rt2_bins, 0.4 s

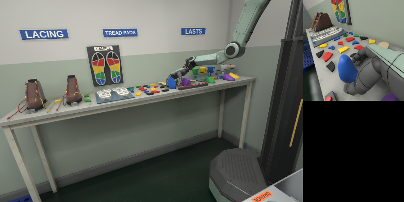R 607 -99 847, 5 67 -74, 98 -17 -9, 75, tips 19 10 148, 31 104 150, 9 104 148, -13 49 77. Base. Camera 292 1084 1111, 38 -87 -31, -92 -38 -7

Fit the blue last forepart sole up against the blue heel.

0 128 129 131 104 133 131 81 128 128 128 128 127 128 127 128 129 128 128 129 128 128 128
